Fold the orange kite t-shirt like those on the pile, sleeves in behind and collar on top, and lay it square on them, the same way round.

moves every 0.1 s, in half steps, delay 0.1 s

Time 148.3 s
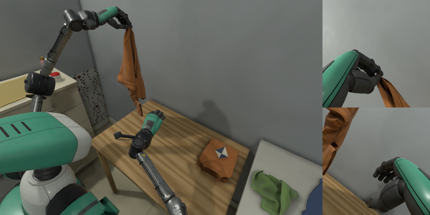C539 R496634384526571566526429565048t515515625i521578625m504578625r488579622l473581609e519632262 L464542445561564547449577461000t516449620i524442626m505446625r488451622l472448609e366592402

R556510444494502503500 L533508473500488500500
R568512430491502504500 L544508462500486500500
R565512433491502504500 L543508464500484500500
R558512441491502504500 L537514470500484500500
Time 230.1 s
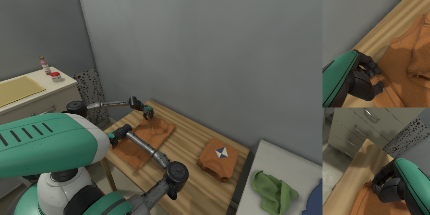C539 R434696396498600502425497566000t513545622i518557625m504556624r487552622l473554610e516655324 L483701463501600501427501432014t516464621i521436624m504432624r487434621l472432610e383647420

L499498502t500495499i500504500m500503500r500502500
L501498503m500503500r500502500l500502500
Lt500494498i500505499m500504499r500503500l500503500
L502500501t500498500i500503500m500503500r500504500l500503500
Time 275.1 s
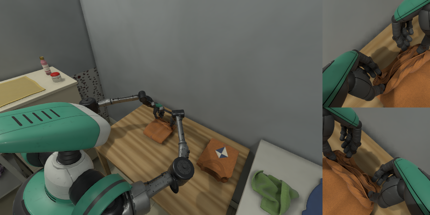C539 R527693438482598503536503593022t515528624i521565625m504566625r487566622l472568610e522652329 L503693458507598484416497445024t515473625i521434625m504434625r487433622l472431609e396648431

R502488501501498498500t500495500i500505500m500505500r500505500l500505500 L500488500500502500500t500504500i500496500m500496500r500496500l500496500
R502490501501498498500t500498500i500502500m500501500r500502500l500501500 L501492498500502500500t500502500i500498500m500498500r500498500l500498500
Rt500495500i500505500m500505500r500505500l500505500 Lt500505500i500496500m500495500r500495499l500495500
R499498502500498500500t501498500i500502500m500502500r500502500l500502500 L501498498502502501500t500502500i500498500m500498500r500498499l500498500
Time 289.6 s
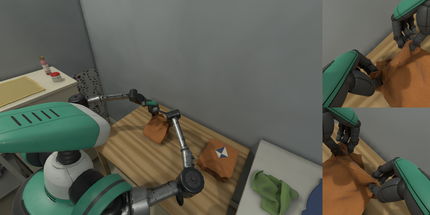C539 R519679428489598515533490594000t521544622i526560626m505556625r488551622l473552610e528650316 L495679448517598492415511449001t517457622i517440626m504442625r487448622l472446610e381644434

R486478483505500498500 L485478485503500495500
R487478482505500498500 L486478483503500495500
R486476481505500498500 L485478482503500495500
R486480481505500498500 L485482482502500497500
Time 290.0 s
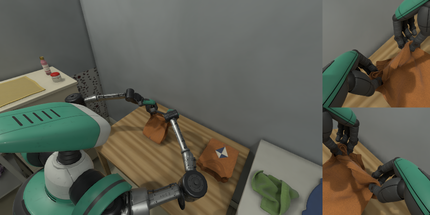C539 R516674424490598520532484593000t521544622i526560626m505556625r488551622l473552610e530648311 L492674445522597495415516449001t517456622i517440626m504442625r487448622l472446610e375643434

R491488488 L489488487501500498500
L496496495
hold
L500502500500500500500
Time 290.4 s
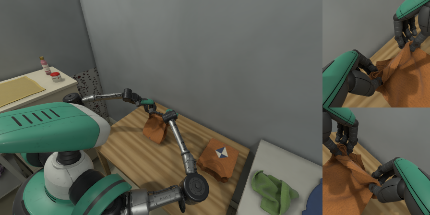C539 R515672423491597521532483593000t521544622i526560626m505556625r488551622l473552610e531648309 L490672443523597495416517449001t517456622i517440626m504442625r487448622l472446610e374643434

hold
hold
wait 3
L500498500
hold
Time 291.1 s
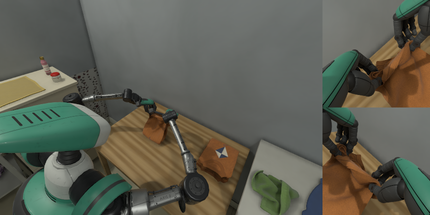C539 R515672423491597521532483593000t521544622i526560626m505556625r488551622l473552610e531648309 L490672443523597495415517449001t517456622i517440626m504442625r487448622l472446610e374643434

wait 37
R495490493503500499500 L495490493501500498500
R489480487504502497500 L489480487502500497500
R488472484504502497500 L487472486502500497500
R489472487504502497500 L486472488502500497500e487484499
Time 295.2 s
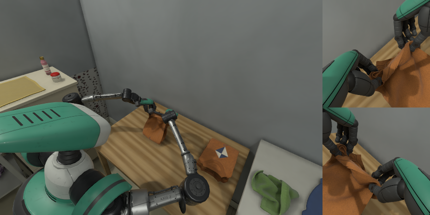C539 R514670422492597523533481593000t521544622i526560626m505556625r488551622l473552610e531647307 L489670442524597496416519450001t517456622i517440626m504442625r487448622l472446610e372642434

R491472488502502497500 L490472490
R493472492502502497500 L493472492502500497500
R494472494504502497500 L495472493
R496472495503504499500 L496470495502500497500
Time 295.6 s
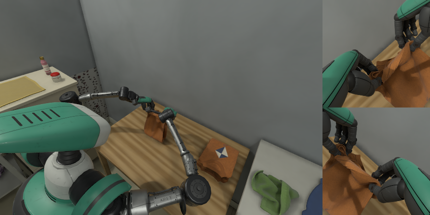C539 R512664420494597525534479592000t521544622i526560626m505556625r488551622l473552610e532645307 L487664440526596498416522450001t517456622i517440626m504442625r487448622l472446610e370639434

R499470497501504498500 L499468497
R500466500502504497500 L500468500501500498500
R501466503502504497500 L501468503502500497500
R501466503502504497500e498480508 L501466503
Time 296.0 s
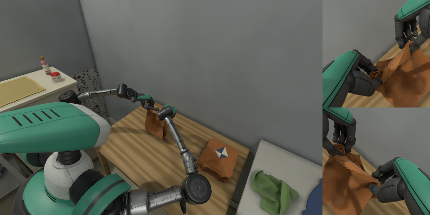C539 R512658419496596526536477590000t521544622i526560626m505556625r488551622l473552610e531643307 L487658439528596498417523450000t517456622i517440626m504442625r487448622l472446610e370638434

R501464503502504497500e498478503 L503464504502500497500
R503464504503504495500 L504464505502500497500
R504468505505504496500 L504468505502500497500
R506472506504504497500 L504472505502500497500
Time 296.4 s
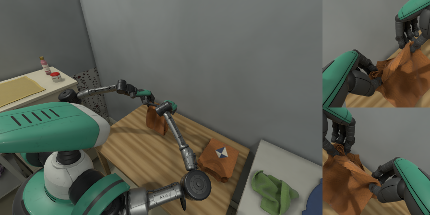C539 R513651420500596528538474589000t521544622i526560626m505556625r488551622l473552610e531639309 L488651440530595500417526450000t517456622i517440626m504442625r487448622l472446610e371635434

R505474507501504498500 L505474507
R505476507501502498500 L507476508501500498500
R506476510501502498500 L507476508501500498500
R509478512501502498500 L509476509
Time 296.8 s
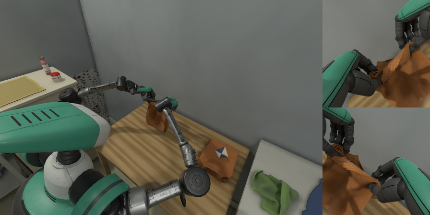C539 R514645422502595530540472587000t521544622i526560626m505556625r488551622l473552610e530637312 L489645442532595501418528451000t517456622i517440626m504442625r487448622l472446610e373634434

R511478513501502498500 L511478513501500498500
R511480513501504498500 L512480516
R512480516 L514480517502498497500
R514482517503502499500 L514480517
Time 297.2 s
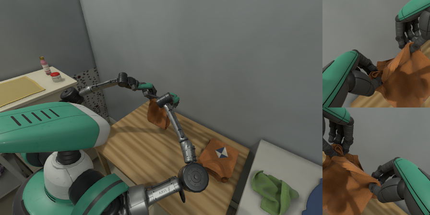C539 R516641425504595530541471587000t521544622i526560626m505556625r488551622l473552610e529635314 L492641445533595501418529451000t517456622i517440626m504442625r487448622l472446610e375633434

R515482518504502497500 L515482518
R516484520 L517484519501500498500
R518486521501504498500 L518488521
R516488520 L515490522501500498500
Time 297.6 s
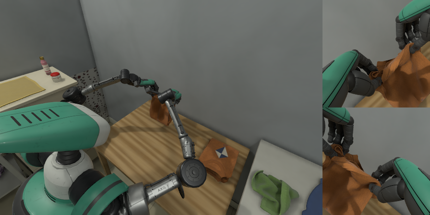C539 R520637429505595531542470585000t521544622i526560626m505556625r488551622l473552610e527633319 L495637449534594502419531451000t517456622i517440626m504442625r487448622l472446610e380631433

R509492512501502498500 L509492512
hold
L501498498
hold
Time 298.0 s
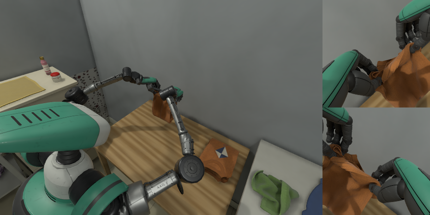C539 R522636432506595531543469585000t521544622i526560626m505556625r488551622l473552610e527633320 L497636452534594502419531451000t517456622i517440626m504442625r487448622l472446610e382631433

hold
hold
hold
hold
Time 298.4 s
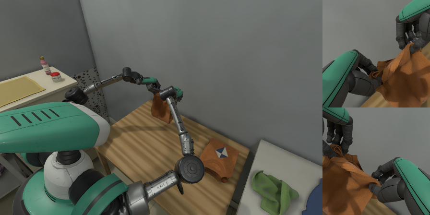C539 R522636432507595531543469585000t521544622i526560626m505556625r488551622l473552610e527633320 L497636452534594502419531451000t517456622i517440626m504442625r487448622l472446610e382631433

L498498499
Le496492500
Re500494500
hold
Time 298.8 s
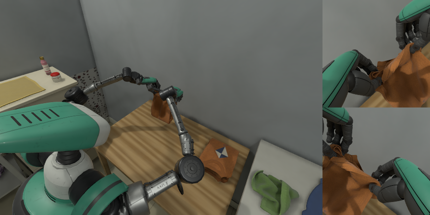C539 R522636432507595531543469585000t521544622i526560626m505556625r488551622l473552610e527633320 L497636452534594502419531451000t517456622i517440626m504442625r487448622l472446610e382630433

hold
hold
R500500500
hold
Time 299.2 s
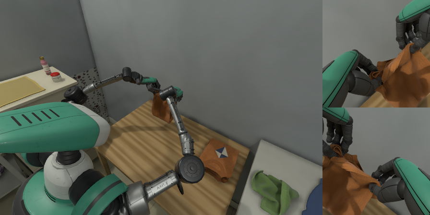C539 R522636432507595531543469585000t521544622i526560626m505556625r488551622l473552610e527632320 L497636452534594502419531451000t517456622i517440626m504442625r487448622l472446610e381630433

hold
hold
hold
B500499500
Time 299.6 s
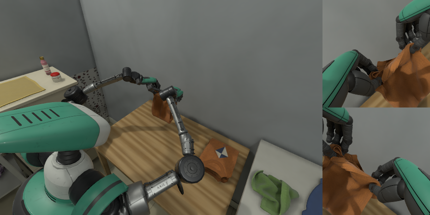C539 R522636432507595531543469585000t521544622i526560626m505556625r488551622l473552610e527632320 L497636452534594502419531451000t517456622i517440626m504442625r487448622l472446610e381630433

B500495500
B500486500
B500476500
B500466499
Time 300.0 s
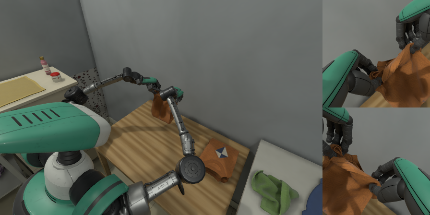C539 R524636430507595531543469585000t521544622i526560626m505556625r488551622l473552610e531632316 L499636450535594502419531451000t517456622i517440626m504442625r487448622l472446610e386630430

B500458499
B500450499
B500444499
B500440499
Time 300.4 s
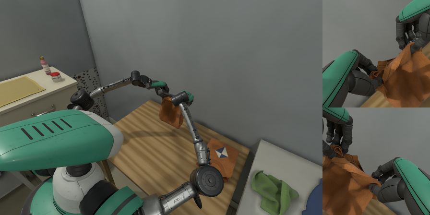C539 R537636419507595531543469585000t521544622i526560626m505556625r488551622l473552610e542632307 L513636439535594502419531451000t517456622i517440626m504442625r487448622l472446610e397630421

B500436499
B501433499
B501431499
B500432499
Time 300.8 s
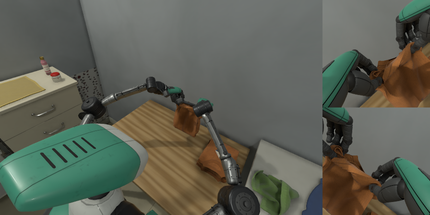C539 R562636399507595531544469584000t521544622i526560626m505556625r488551622l473552610e569632285 L537636419535594502418531451000t517456622i517440626m504442625r487448622l472446610e424630399

B500433499
B500437499
B500441499
B500447499
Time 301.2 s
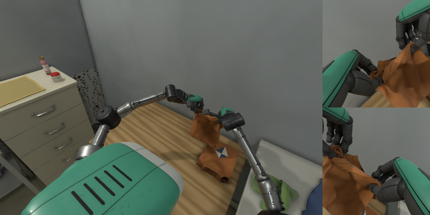C539 R584636381507595531544469584000t521544622i526560626m505556625r488551622l473552610e590632267 L560636401534594502418531452000t517456622i517440626m504442625r487448622l472446610e446630382

B500453499
B500461499
B500470500
B500480500
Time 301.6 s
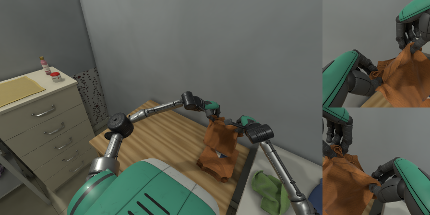C539 R599636368507595532544469584000t521544622i526560626m505556625r488551622l473552610e603632256 L575636389534594502418531452000t517456622i517440626m504442625r487448622l472446610e459630371

B500489500
hold
hold
hold
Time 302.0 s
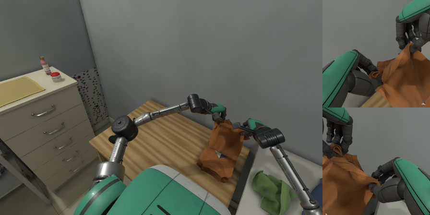C539 R602636366507595531544469584000t521544622i526560626m505556625r488551622l473552610e605632254 L577636386534594502418531452000t517456622i517440626m504442625r487448622l472446610e461630369

hold
hold
hold
hold
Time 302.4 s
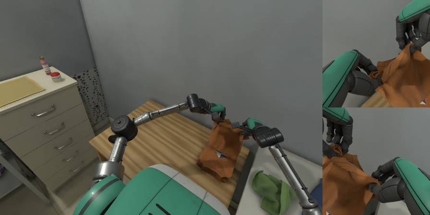C539 R602636366507595531544469584000t521544622i526560626m505556625r488551622l473552610e605632254 L577636386534594502418531452000t517456622i517440626m504442625r487448622l472446610e461630369

hold
R503502504505502496500 L503502504503500495500
R507506508511504492500 L507504508507500488500
R510508510514504492500 L508508511508498486500
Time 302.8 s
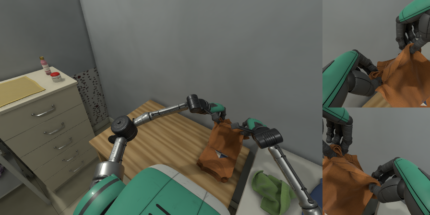C539 R603637367510593535544465582000t521544622i526560626m505556625r488551622l473552610e606633254 L578637387538592504419535453000t517456622i517440626m504442625r487448622l472446610e460631369

R510506510514504492500 L508506511508498486500
R509506509513504489500 L509506509508500486500
R509506509513504489500 L509506509508500486500
R509508509512504491500 L507506508509500484500
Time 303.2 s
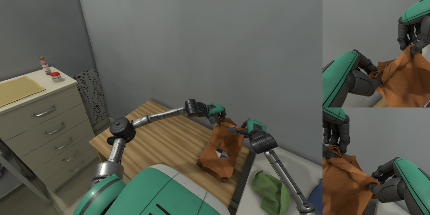C539 R605638370518588543543454577000t521545622i526560626m505556625r488551622l473552610e606636252 L580638390547588510424546455000t517456622i517439626m504442625r487448622l472446610e458635370

R509508509514504492500 L508508511509500484500
R509508509515504490500 L508508511508500486500
R509508509515504490500 L509508509508498486500
R510506510512504491500 L509506509508498486500
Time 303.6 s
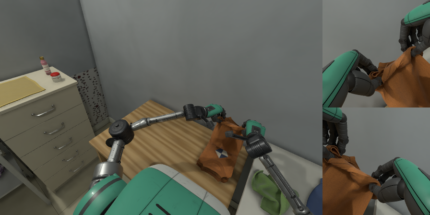C539 R607640372525582551542443571000t521545622i526560626m505556625r488551622l473552610e607640251 L583640392556581515429557458000t517456622i517439626m504442625r487448622l472446610e456639370

R509506509512504491500 L508506511508500486500
R508508511515504490500 L508506511508500486500
R508508511514504492500 L507508508508500486500
R506504506507502495500 L504504505505500491500
